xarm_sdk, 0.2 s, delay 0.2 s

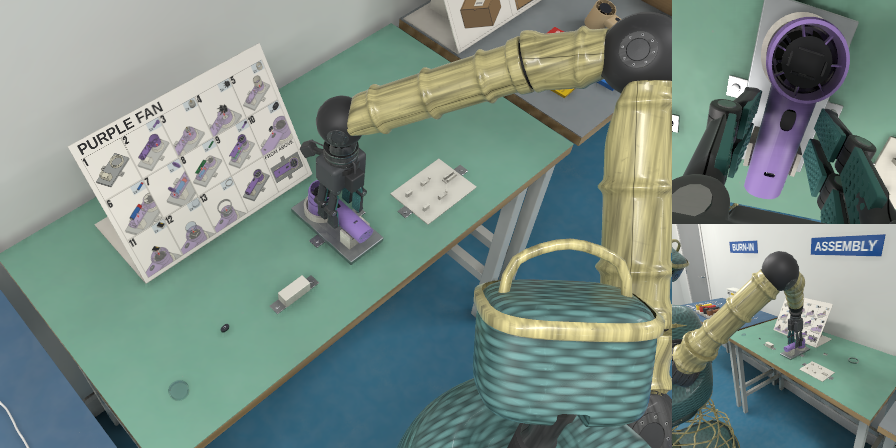R 677 -75 72, -1 0 -100, 25 -97 0, 50. Base. Camera -123 335 1189, 54 -27 -79, -44 -90 0
arm.set_servo_cartesian([676.6, -75.0, 72.4, -179.8, 0.3, 14.5])
arm.set_gripper_position(382)
base.move(0.0, 0.0, 0.0)

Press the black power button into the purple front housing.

arm.set_servo_cartesian([676.2, -74.3, 91.4, -180.0, 0.2, 14.8])
arm.set_gripper_position(381)
